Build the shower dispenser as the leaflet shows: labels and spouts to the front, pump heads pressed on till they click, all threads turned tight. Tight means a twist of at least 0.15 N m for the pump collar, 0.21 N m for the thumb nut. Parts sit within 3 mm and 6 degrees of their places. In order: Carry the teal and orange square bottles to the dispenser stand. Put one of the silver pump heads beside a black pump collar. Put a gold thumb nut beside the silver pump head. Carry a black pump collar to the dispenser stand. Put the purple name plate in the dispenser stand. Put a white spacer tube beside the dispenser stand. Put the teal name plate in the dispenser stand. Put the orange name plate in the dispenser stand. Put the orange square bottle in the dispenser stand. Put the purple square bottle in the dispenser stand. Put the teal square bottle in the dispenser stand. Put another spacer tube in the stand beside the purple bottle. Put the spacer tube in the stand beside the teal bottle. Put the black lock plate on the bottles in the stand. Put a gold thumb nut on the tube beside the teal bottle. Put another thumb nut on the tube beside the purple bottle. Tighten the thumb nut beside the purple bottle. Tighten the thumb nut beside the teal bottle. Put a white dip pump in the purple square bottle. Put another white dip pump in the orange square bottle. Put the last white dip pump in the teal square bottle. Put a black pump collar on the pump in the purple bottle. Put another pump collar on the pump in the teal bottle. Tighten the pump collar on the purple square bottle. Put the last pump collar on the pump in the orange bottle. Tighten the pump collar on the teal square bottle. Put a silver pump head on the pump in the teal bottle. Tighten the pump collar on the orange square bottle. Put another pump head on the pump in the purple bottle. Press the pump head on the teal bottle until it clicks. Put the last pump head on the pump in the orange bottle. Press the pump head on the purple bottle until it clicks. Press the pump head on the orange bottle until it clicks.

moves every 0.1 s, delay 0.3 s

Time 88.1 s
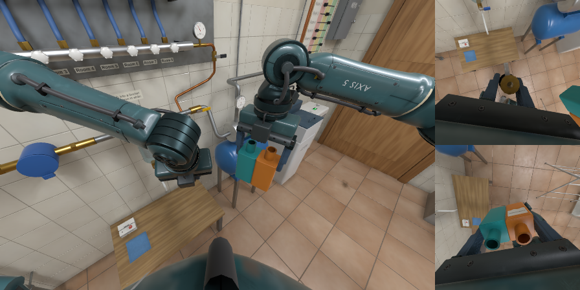C539 R527568315500600500584500445095e599529297 L483582313492591542598500519033e415510298 E501539

B509497493
B509497493
B509497494
B509497494
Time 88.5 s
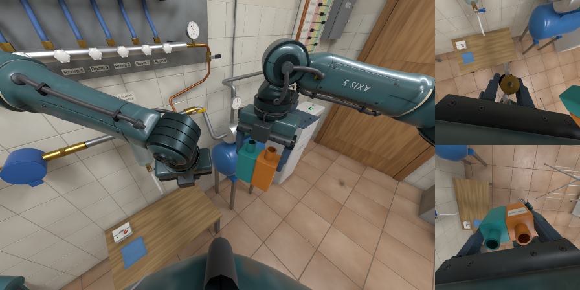C539 R527568315500600500584500445095e599529297 L483582313492591542598500519033e415510298 E501539

B508497494
B508497494
B508497495
B507498495
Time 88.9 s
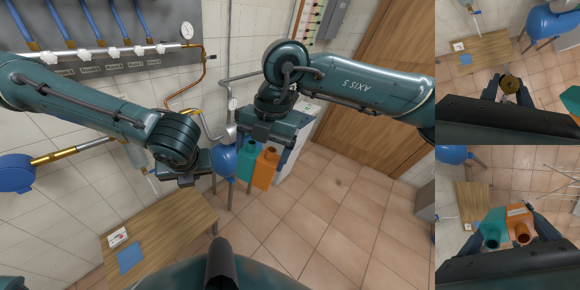C539 R527568315500600500584500445095e599529297 L483582313492591542598500519033e415510298 E501539

B506498495
B506498496
B506498496
B505498496
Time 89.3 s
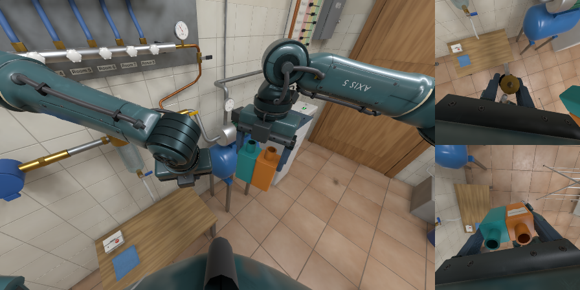C539 R527568314500600500584500445095e599529297 L483582313492591542598500519033e415510297 E501539

B505498497
B504499497
B504499498
B503499498
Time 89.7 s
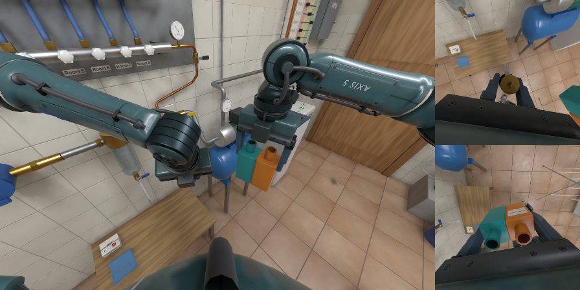C539 R527568314500600500584500445095e599529297 L483582313493591541598500519033e415510297 E501539

B502499498
B502499498
hold
hold
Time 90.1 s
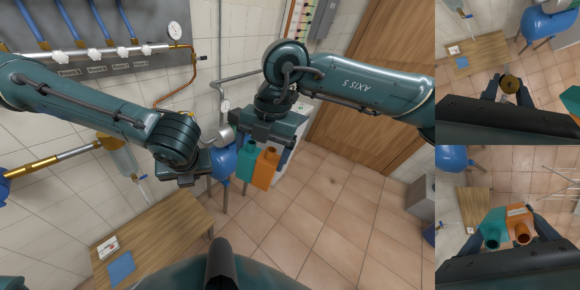C539 R527568315500600500584500445095e599529297 L483582313493591542598499519033e415510298 E501539

B503499498
B510497493
B514495491
B510497493
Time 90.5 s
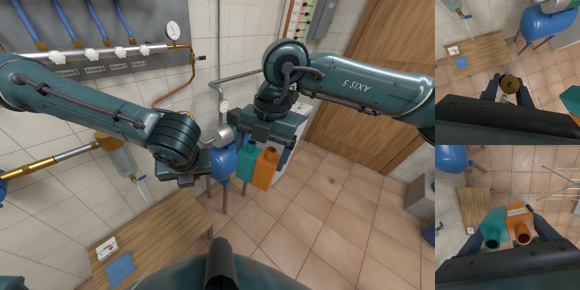C539 R527568314500600500584500445095e599529297 L483582313492591541598500519033e415510297 E501539

hold
B500500500
hold
B501499499
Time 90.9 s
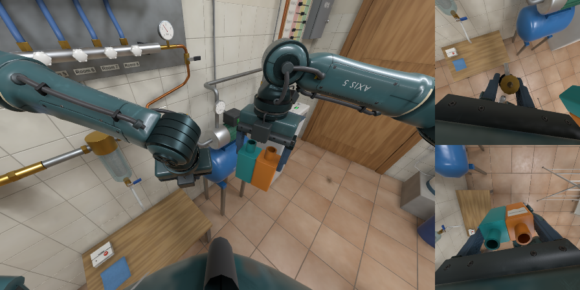C540 R527568314500600500584500445095e598529296 L482582313492591541598500519033e415510297 E501539

B503499498
B504499497
B504499497
B504498497
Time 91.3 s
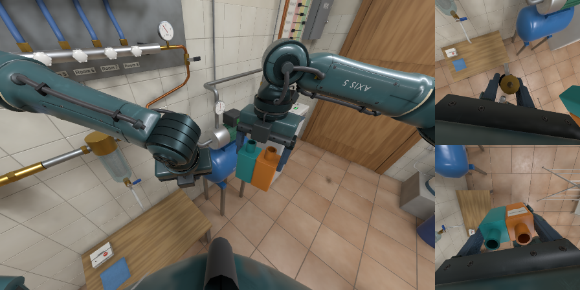C539 R527568315500600500584500445095e599529297 L483582313493591542598499519033e415510298 E501539

B505498497
B505498496
B506498496
B506498496
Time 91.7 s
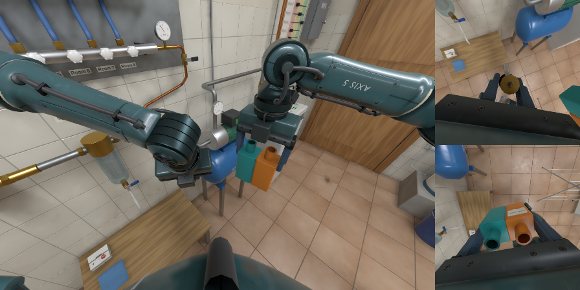C539 R527568315500600500584500445095e599529297 L483582313493591542598499519033e415510298 E501539

B507498495
B507498495
B508497495
B508497494
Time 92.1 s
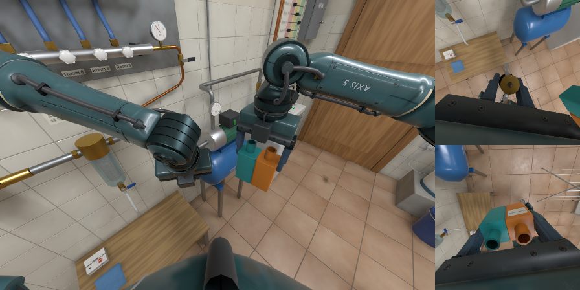C539 R527568315500600500584500445095e599529297 L483582313493591542598499519033e415510298 E501539

B508497494
B509497494
B509497494
B509497493
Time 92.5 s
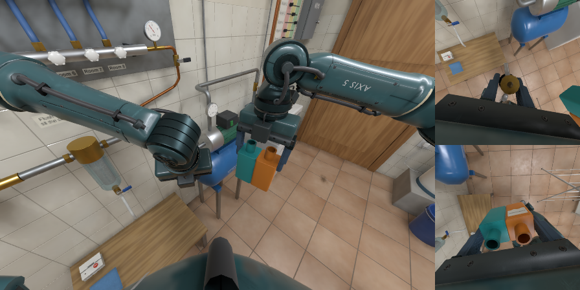C539 R527568315500600500584500445095e599529297 L483582313493591542598499519033e415510298 E501539

B509497493
B510497493
B510497493
B510496493
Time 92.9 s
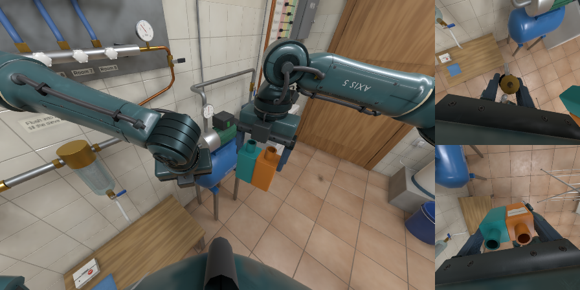C539 R527568315500600500584500445095e599529297 L483582313493591542598500519033e415510298 E501539

B510496493
B511496493
B511497493
B510497493
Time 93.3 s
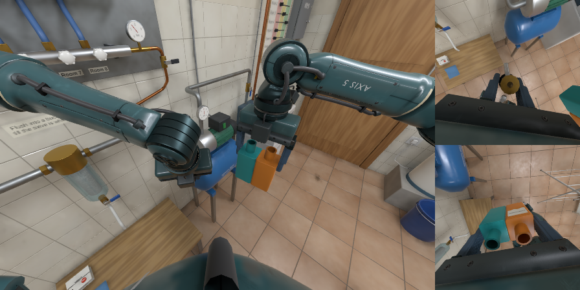C539 R527568315500600500584500445095e599529297 L483582313493591542598499519033e415510298 E501539

B510496493
B510496493
B510496493
B510497493
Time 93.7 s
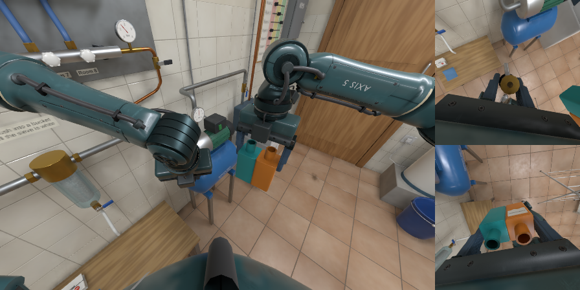C539 R527568314500600500584500445095e599529297 L483582313493591541598500519033e415510297 E501539

B510497493
B510497493
B510497493
B509497493
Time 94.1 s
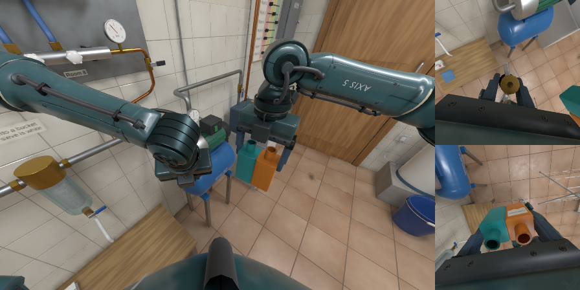C539 R527568315500600500584500445095e599529297 L483582313492591542598500519033e415510298 E501539

B509497494
B508497494
B508497494
B508497495
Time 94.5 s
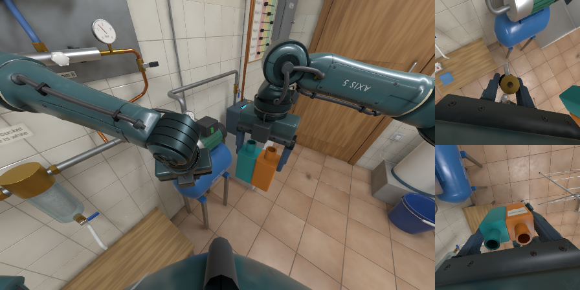C539 R527568314500600500584500445095e599529297 L483582313492591541598500519033e415510298 E501539

B508497495
B507498495
B506498495
B506498496
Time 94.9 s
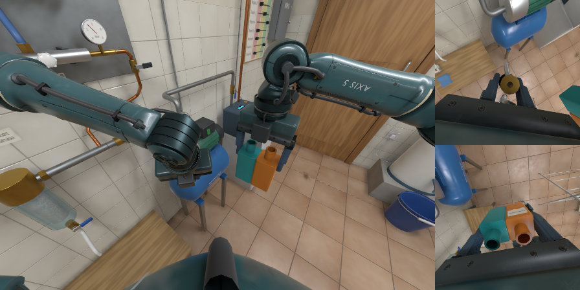C539 R527568315500600500584500445095e599529297 L483582313492591542598500519033e415510298 E501539

B505498496
B505498497
B505498497
B504499497
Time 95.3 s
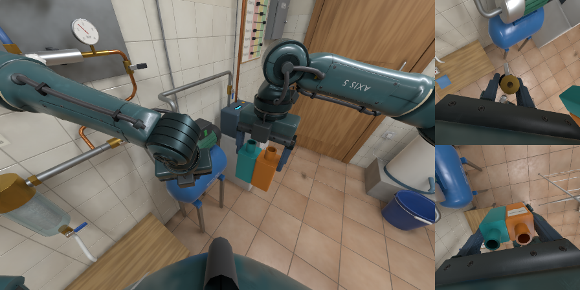C539 R527568315500600500584500445095e599529297 L483582313493591542598499519033e415510298 E501539

B503499498
B502499498
B502499499
B502500499
